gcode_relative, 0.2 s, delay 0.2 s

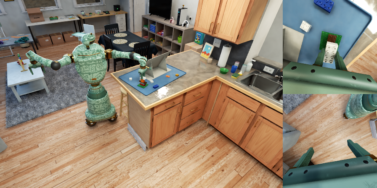R 207 -567 180, 0 0 -100, 0 100 0, 110. L 531 539 113, 0 0 -100, 60 -80 0, 31. Base. Camera 2072 34 1098, -76 24 -60, 30 95 0

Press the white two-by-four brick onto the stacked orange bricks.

T2 G91 G1 X-0.2 Y0.6 Z-4.2 A0.0 B0.0 C0.0 S1.3
